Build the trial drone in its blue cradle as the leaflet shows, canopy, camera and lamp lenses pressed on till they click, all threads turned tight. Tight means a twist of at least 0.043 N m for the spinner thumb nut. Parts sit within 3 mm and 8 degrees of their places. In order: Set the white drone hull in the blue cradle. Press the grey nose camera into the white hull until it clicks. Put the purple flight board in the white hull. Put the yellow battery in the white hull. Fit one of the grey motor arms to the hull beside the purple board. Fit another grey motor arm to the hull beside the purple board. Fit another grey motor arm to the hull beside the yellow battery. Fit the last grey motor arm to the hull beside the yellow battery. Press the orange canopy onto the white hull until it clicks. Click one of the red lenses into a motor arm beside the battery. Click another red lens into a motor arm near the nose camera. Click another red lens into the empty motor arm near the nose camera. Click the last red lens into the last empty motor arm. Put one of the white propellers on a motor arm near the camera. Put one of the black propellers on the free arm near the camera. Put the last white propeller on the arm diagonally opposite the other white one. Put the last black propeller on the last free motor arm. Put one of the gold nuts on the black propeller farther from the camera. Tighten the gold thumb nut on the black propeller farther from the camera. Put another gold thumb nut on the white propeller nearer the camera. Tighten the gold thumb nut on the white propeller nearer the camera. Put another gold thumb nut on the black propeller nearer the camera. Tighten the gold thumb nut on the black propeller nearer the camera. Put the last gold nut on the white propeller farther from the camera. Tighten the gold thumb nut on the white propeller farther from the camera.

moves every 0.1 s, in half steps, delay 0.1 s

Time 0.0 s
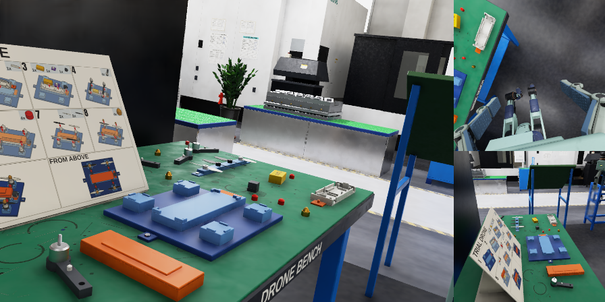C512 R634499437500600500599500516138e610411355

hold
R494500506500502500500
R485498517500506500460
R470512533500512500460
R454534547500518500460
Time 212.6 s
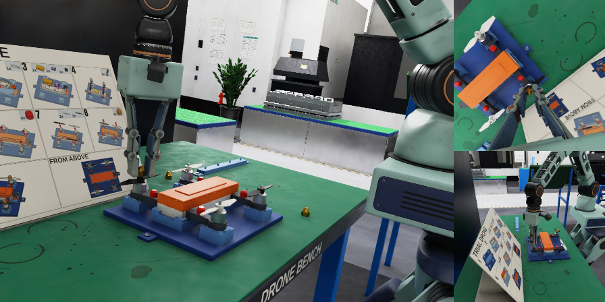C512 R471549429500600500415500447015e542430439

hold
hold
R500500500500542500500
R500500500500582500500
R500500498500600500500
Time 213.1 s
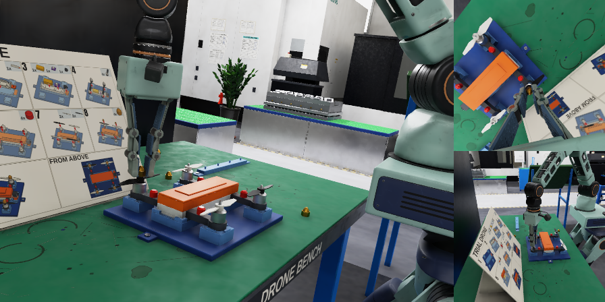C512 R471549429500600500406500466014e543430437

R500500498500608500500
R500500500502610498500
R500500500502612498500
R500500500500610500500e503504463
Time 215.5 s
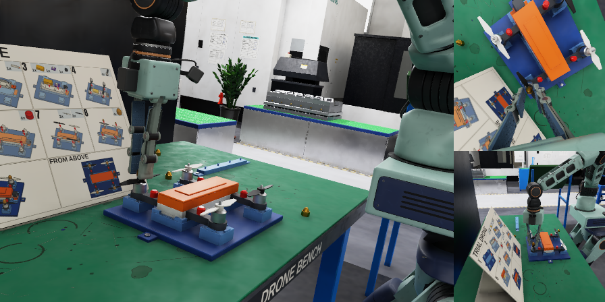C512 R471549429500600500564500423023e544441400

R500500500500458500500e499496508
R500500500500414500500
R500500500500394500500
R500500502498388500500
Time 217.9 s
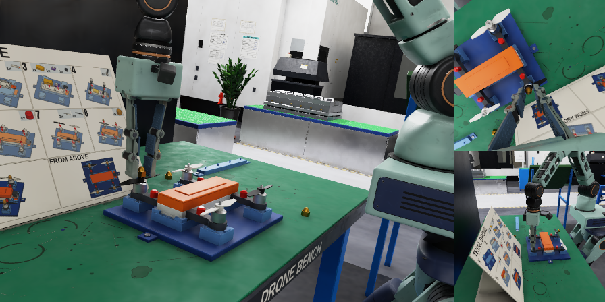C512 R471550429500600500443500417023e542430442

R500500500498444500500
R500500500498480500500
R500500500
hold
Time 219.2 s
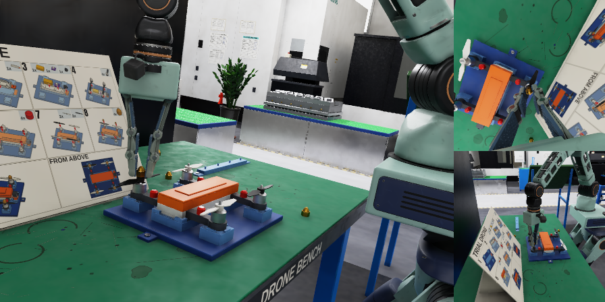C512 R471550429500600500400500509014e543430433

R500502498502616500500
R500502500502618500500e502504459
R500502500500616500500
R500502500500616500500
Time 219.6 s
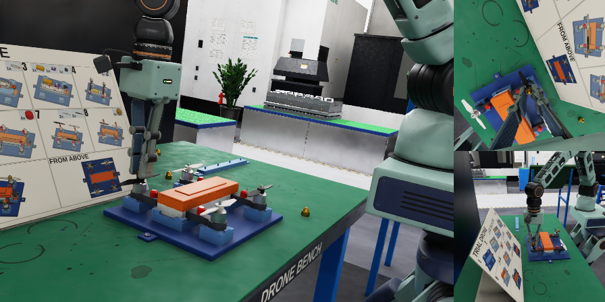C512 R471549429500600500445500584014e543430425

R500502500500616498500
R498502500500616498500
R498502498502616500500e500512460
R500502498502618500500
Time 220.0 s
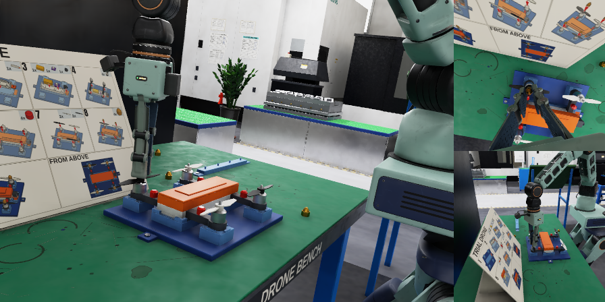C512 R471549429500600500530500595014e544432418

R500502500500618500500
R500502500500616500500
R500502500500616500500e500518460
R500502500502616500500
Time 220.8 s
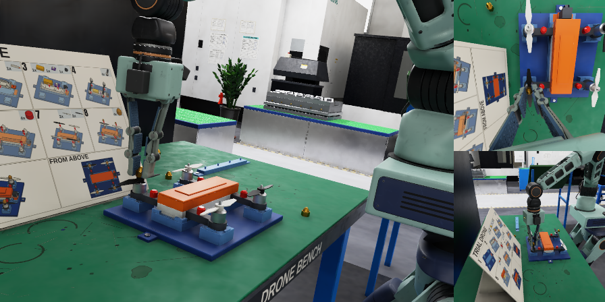C512 R471549429499600499587500450014e544439402

R500502498502556500508
R500500500500518500500
hold
hold
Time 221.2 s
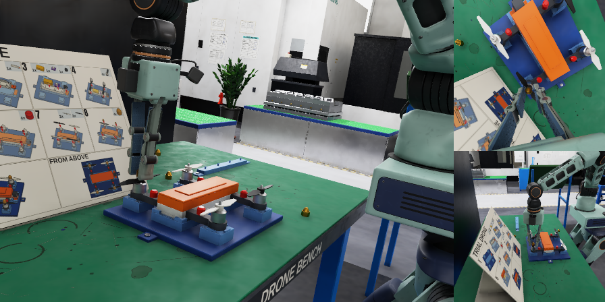C512 R471549429500600500564500423023e544441400

hold
R500502500500458500500
R500502500500414500500
R500498500500394500500e500480528
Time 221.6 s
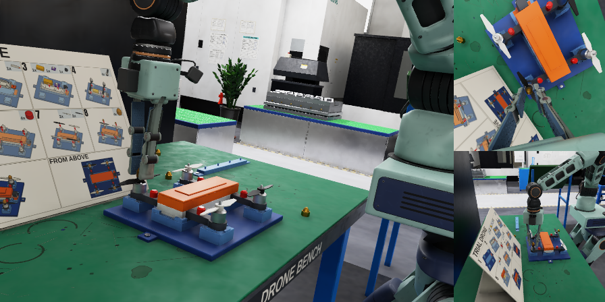C512 R471550429500600500579500439023e544439403

R500498500500386500500
R500500500498382500500
R500500502498382500500
R500498500498382500500e501486534
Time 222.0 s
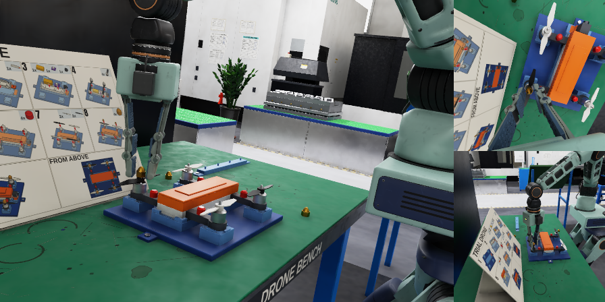C512 R471550429500600500598500521023e544435411

R500500500500384500500
R500500500500386500500
R500500500498382500500
R500500500498382500500
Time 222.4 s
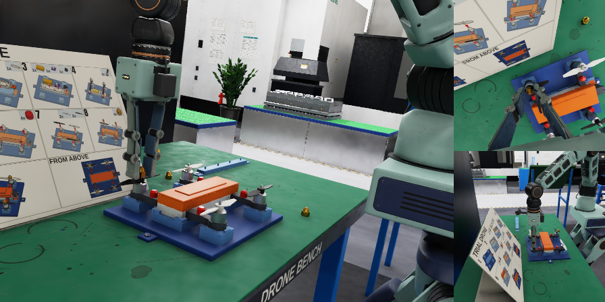C512 R471550429500600500545500589023e544432418

R500500500500384500500
R500500500500386500500e498492529
R500498500498384500500
R500500500498384500500
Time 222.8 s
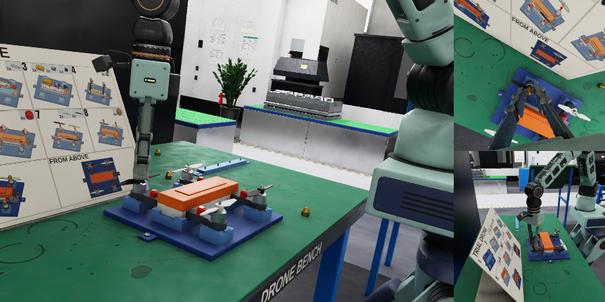C512 R471550429500600500458500591023e543431426

R500500500500382500500
R500500500500382500500e500498528
R500500500498386500500
R500500500498386500500
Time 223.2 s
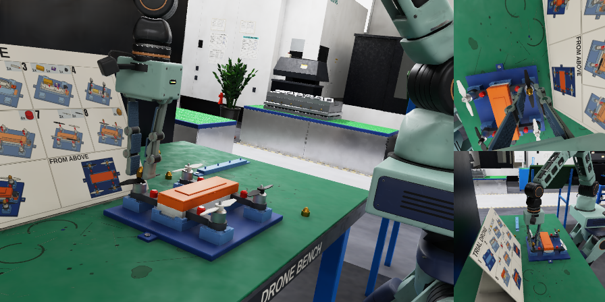C512 R471550429500600501403500523023e543430433

R500500500500384500500
R500500500500384500500
R500500500498384500500e500500530
R500500500498392500500
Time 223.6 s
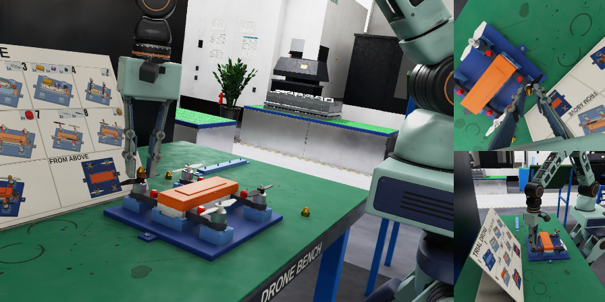C512 R471550429500600501420501440023e542430440

R502500500498404500488
R500500500500442500500
R500500500500480500500
hold
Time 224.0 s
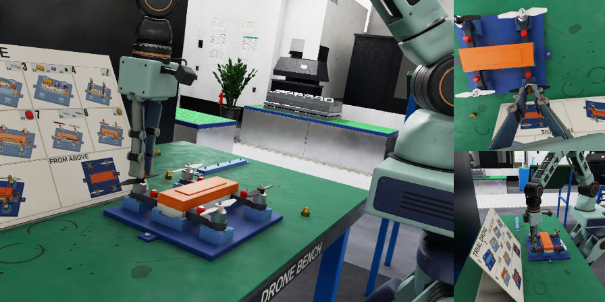C512 R471550429500600500466501406015e542431444

hold
hold
R500500500500542500500
R500502500500586500500
R500502498500606500500
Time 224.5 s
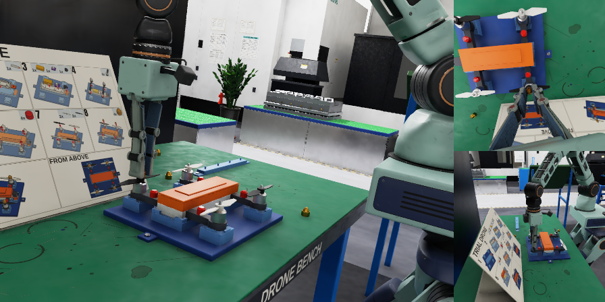C512 R471550429500600500446500416014e542430442

R500502498500612500500
R500502498502616500500e502498459
R500502498502616500500
R500502500500616500500
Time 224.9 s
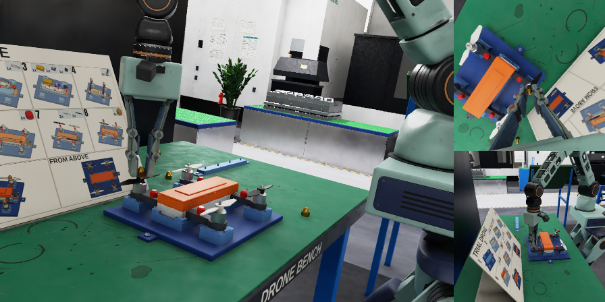C512 R471550429500600500401500487014e543430434

R500502500500616500500
R500502500500616498500
R500502498500618498500e500508460
R500502498502616500500
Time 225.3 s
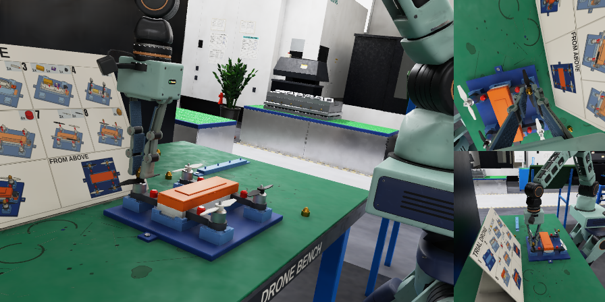C512 R471550429500600500428500569014e543430427

R500502498502616500500
R500502500500616500500
R500502500500616500500
R500502500500616498500
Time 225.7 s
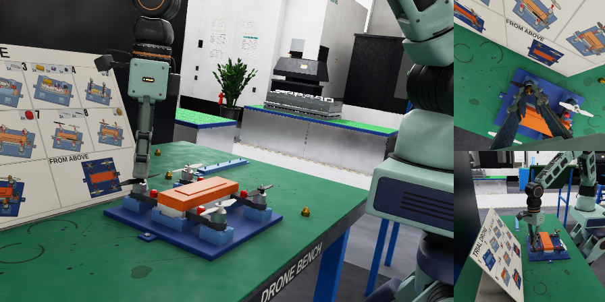C512 R471550429500600500508500600014e544432420

R500502500500618498500e499514462
R500502500500616500500
R500502500502616500500
R500502500502616500500
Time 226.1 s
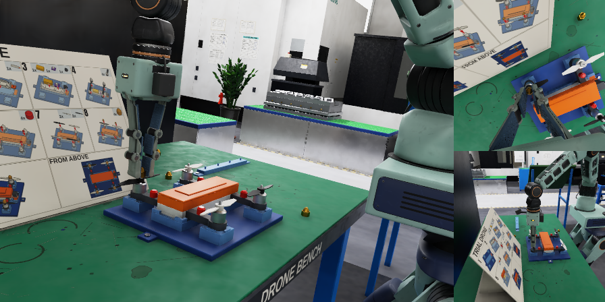C512 R471550429500600500583500555014e544435412

R500502500500616500500
R500502500500616500500e498522460
R500502500500614498500
R500502498502606500500
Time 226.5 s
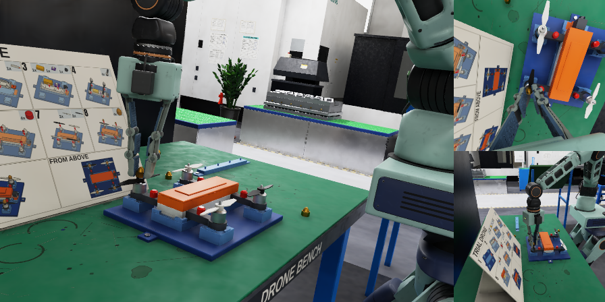C512 R471550429500600499595500470014e544439404

R500502498502596500510
R500502500500556500508
R500502500500518500500
hold
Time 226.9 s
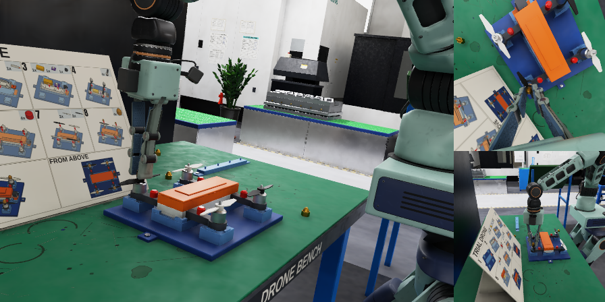C512 R471550429500600500564500424023e544441400

hold
R500500500500500500500
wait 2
R500500500500460500500
R500500500500418500500e497488523
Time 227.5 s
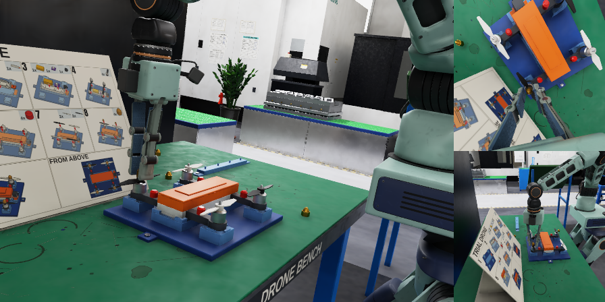C512 R471550429500600500567500426023e544440401

R498500500500396500500
R498500500500390500500
R500498500498388500500
R500498502498386500500
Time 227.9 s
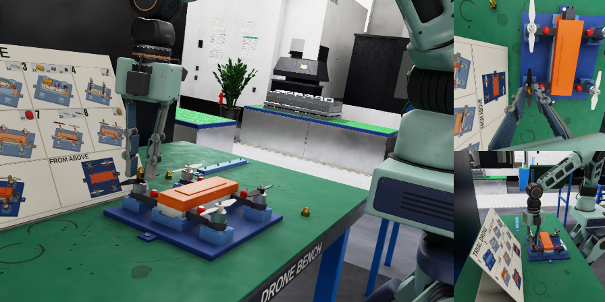C512 R471550429500600500600500496023e544436408

R502500502500388500500e498486531
R500500500500388500500
R500500498500386500500
R500500500498386500500
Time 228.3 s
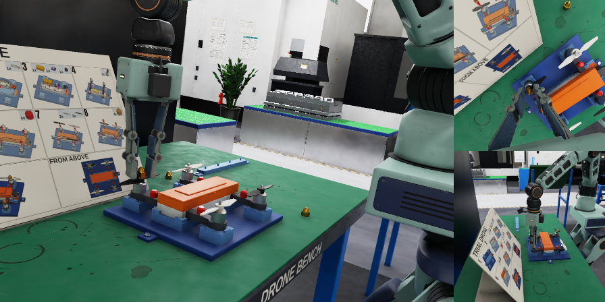C512 R471550429500600500567500574023e544433416

R500500500498390500500
R500500500500388500500e498492529
R500500500500388500500
R500498500500388500500
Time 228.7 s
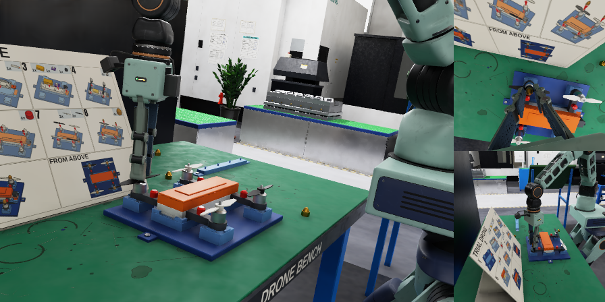C512 R471550429500600500488500599023e543431423

R500498502498388500500
R500500500498388500500
R500502500500388500500e500498526
R500500500500388500500
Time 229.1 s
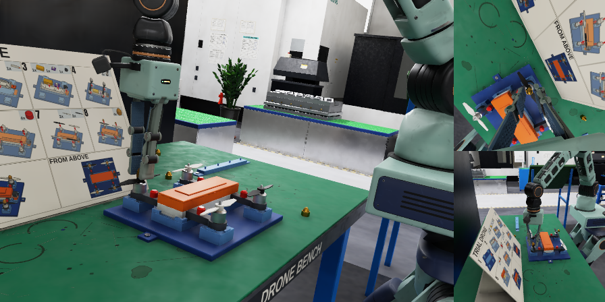C512 R471550429500600500417500555023e543430430

R500500500498396500500
R500500500498408500488
R500500500500446500500
R500500500500482500500
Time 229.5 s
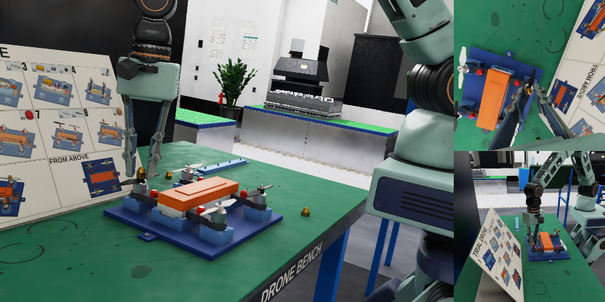C512 R471550429500600500401500486017e542430436

hold
hold
hold
R500500500500542500500
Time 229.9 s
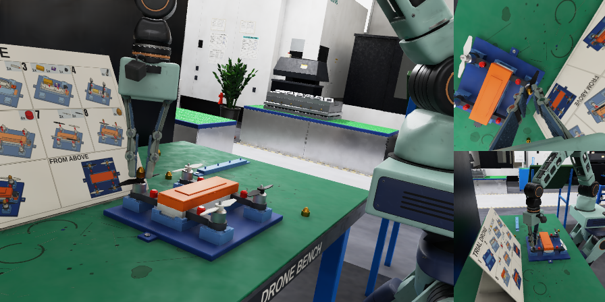C512 R471550429500600500402500482014e542430436

R500500500500584500500
R500502498502602500500e503500463
R500502498502610500500
R500502498502612500500
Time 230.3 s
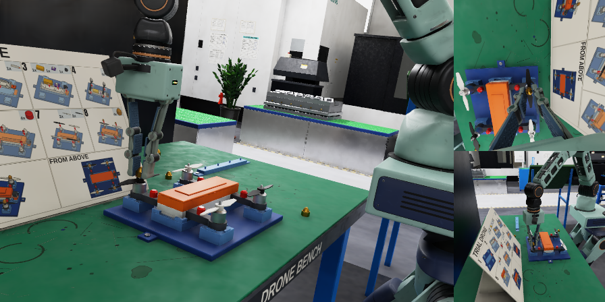C512 R471550429500600500415500553014e543430430

R500502500500612500500
R500502500500614500500e501508464
R500502500500612498500
R500502498500614498500
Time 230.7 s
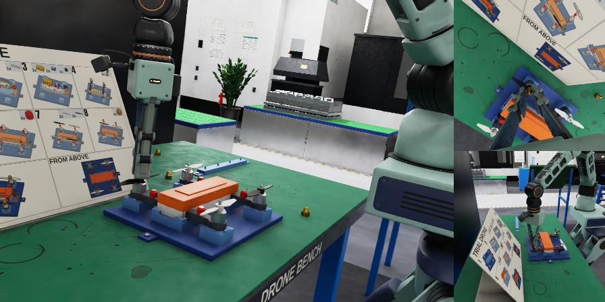C512 R471550429500600500486500599014e543432422

R500502500500614500500
R500502500500614500500
R500502498500612500500e500514460
R500502498502614498500
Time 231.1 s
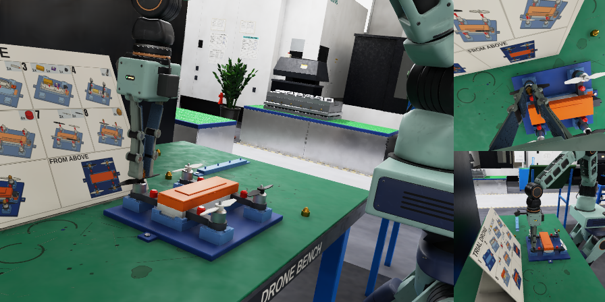C512 R471550429500600499567500574014e544434415

R500502498502610500500
R500502500500596500500
R500502500500576500500
R500502500500554500500
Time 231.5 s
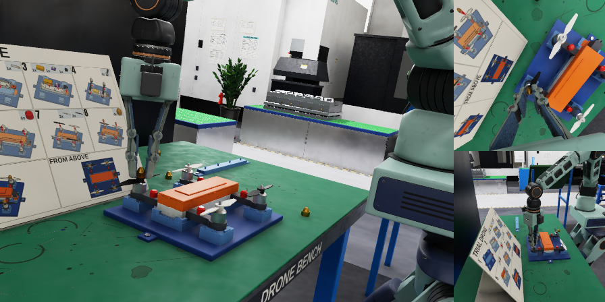C512 R471550429500600500599500511014e544436408

R500502500500532500500
R500502500500514500500
R500502500500504500500
hold
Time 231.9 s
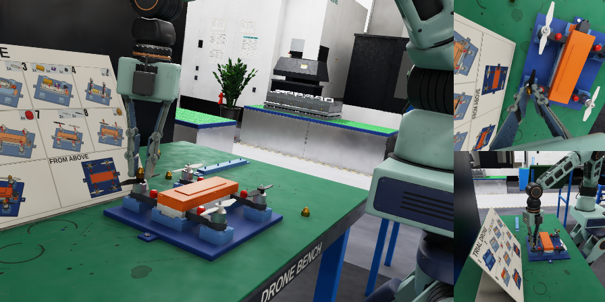C512 R471550429500600500600500496014e544437407

hold
R500502500500500500510
R500502500500500500507
hold
hold
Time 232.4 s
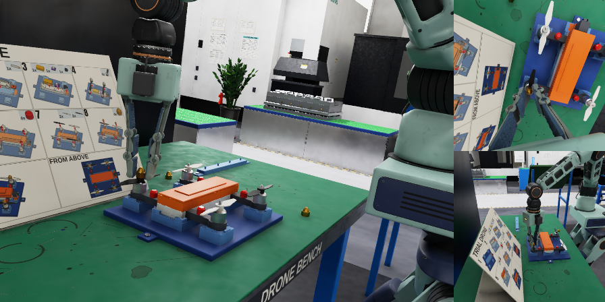C512 R471550429500600500600500495022e544437407

R500486500
R500464500
R499436504500498500500
R497414510e525474509
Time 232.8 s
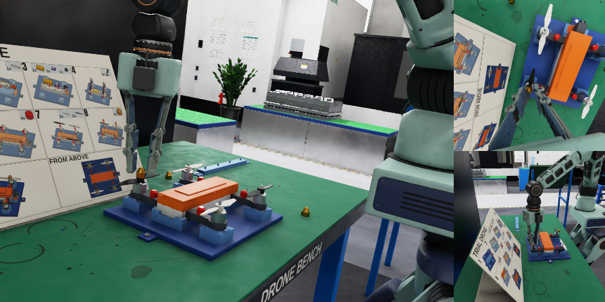C512 R471545429500600500600500496022e547434408

R497414523500496498500
R497434537500494498500
R494460559500492500506
R494488576500490500500
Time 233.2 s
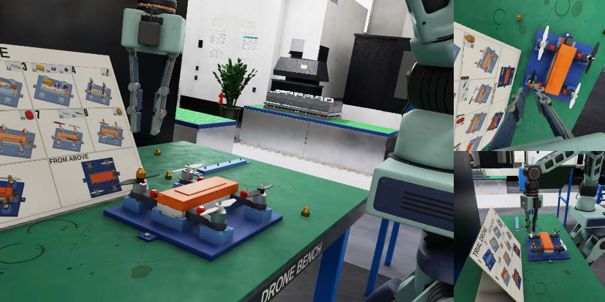C512 R470528436500600500600500500022e550429413

R492510590500488500500
R491526606500484500500
R490532618500484500500
R490532618500484500500
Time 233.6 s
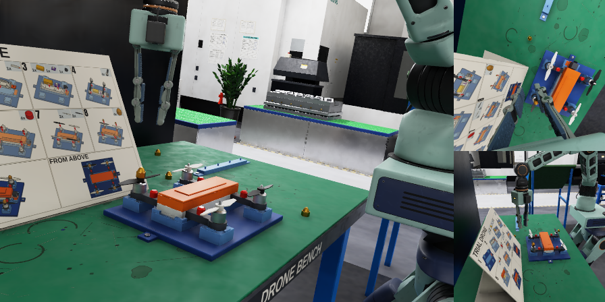C512 R469531457500600499599500510028e542432424

R491532620500484500500e457532556
R490532617500484502500
R490534618502484502500
R490534618502484502500
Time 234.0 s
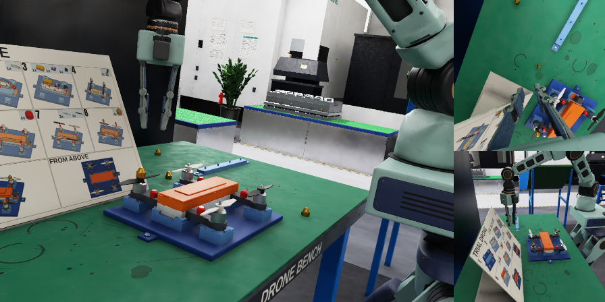C512 R467538484500600499597500522028e533440438

R490532618500484502500
R491532620500482502500
R490532618500482502500
R490534618500484502500
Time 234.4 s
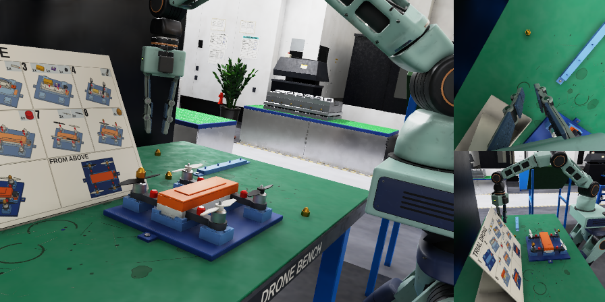C512 R465545510501600499594500535028e527452457

R492532614500486502500
R493532606502486502500
R492532588502488502500
R493534564500490502500
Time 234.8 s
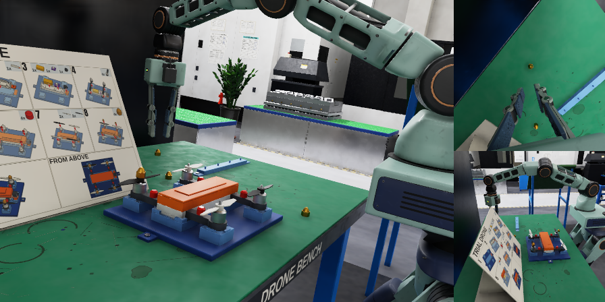C512 R463552534501600500589499545028e525469477

R496532541
R497526519
R497514505
R498506500
